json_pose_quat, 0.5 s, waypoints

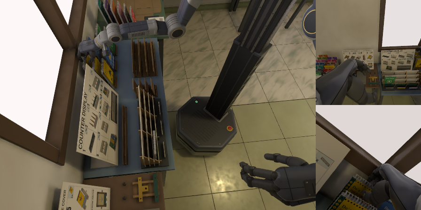R 567 -556 991, 29 -23 -93, 72 -58 37, 10, tips 15 29 124, 15 65 125, 6 43 74, -10 40 66, -21 39 59. L 532 307 1286, -13 -55 -83, -93 34 -9, 57, tips 15 -11 124, 24 -82 125, 6 -83 125, -10 -40 66, -22 -39 60. Base. Camera 768 221 1750, -33 -36 -87, -72 69 -1
{"right": {"position": [0.567, -0.556, 0.991], "rotation": [0.170, 0.885, 0.426, 0.085], "gripper": 0.010, "thumb": [0.015, 0.029, 0.124], "index": [0.015, 0.065, 0.125], "middle": [0.006, 0.043, 0.074], "ring": [-0.010, 0.040, 0.066], "little": [-0.021, 0.039, 0.059]}, "left": {"position": [0.532, 0.307, 1.286], "rotation": [0.215, 0.536, -0.791, 0.201], "gripper": 0.057, "thumb": [0.015, -0.011, 0.124], "index": [0.024, -0.082, 0.125], "middle": [0.006, -0.083, 0.125], "ring": [-0.010, -0.040, 0.066], "little": [-0.022, -0.039, 0.060]}, "base": [0.000, 0.000, 0.000]}

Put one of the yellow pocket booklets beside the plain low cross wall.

{"right": {"position": [0.566, -0.555, 0.987], "gripper": 0.005, "thumb": [0.015, 0.033, 0.124], "index": [0.015, 0.062, 0.125], "middle": [0.006, 0.044, 0.074]}, "left": {"position": [0.531, 0.307, 1.286], "little": [-0.021, -0.039, 0.060]}}
